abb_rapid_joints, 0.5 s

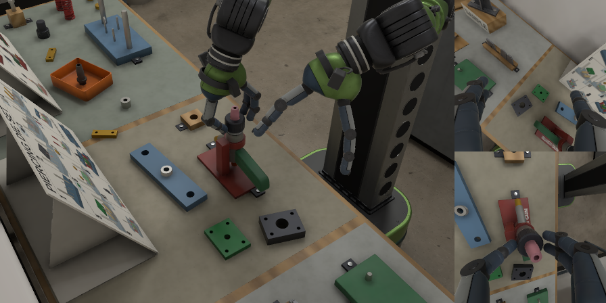R joints -39 42 47 -18 -70 -135, 581 169 142, -24 1 -97, -97 4 24, 41, tips 0 -30 145, 12 28 146, -12 29 147. L joints 27 6 109 48 -73 87, 612 391 252, 61 20 -77, 51 -84 19, 126, tips 0 75 145, 12 -74 147, -12 -74 147. Torso joints 829. Base. Camera 1070 819 823, -43 -59 -69, -81 59 0
T_ROB_R: MoveAbsJ [-38.8,42.0,47.4,-18.0,-70.3,-135.5], vmax, fine, tool0;
T_ROB_R: g_MoveTo 40.8;
T_ROB_R: Set_thumb [0.0,-29.7,145.2];
T_ROB_R: Set_index [11.5,27.7,146.3];
T_ROB_R: Set_middle [-11.5,28.6,146.7];
T_ROB_L: MoveAbsJ [27.3,5.5,109.2,48.0,-73.2,86.7], vmax, fine, tool0;
T_ROB_L: g_MoveTo 126.1;
T_ROB_L: Set_thumb [0.0,75.2,145.4];
T_ROB_L: Set_index [11.5,-74.1,146.5];
T_ROB_L: Set_middle [-11.5,-74.1,146.5];
Set_torso [829.5];
Set_base [0.0,0.0,0.0];

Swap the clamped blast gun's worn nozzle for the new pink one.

T_ROB_R: MoveAbsJ [-38.1,40.4,50.3,-7.3,-64.3,-163.1], vmax, fine, tool0;
T_ROB_R: g_MoveTo 14.8;
T_ROB_R: Set_thumb [0.0,-12.9,140.2];
T_ROB_R: Set_index [11.5,13.3,142.7];
T_ROB_R: Set_middle [-11.5,13.9,142.9];
T_ROB_L: MoveAbsJ [27.3,5.6,109.1,47.9,-73.1,86.7], vmax, fine, tool0;
Set_base [0.0,0.1,0.0];
